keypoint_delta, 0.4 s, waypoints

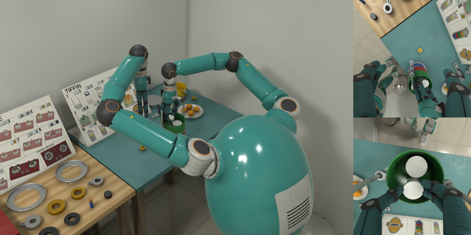R -26 914 1339, 1 100 0, -53 1 -85, 36, tips 0 -26 145, 12 25 146, -12 29 147. L -146 796 1251, -1 100 1, -19 -1 98, 126, tips 0 75 146, 12 -74 147, -12 -74 147. Base. Camera 1945, 0 57 82, 100 0 0

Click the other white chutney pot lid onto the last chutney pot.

R498506500494500487510500513t500510497i500496499m500490498 L500500500t500499501i500501500m500500500 B500500500
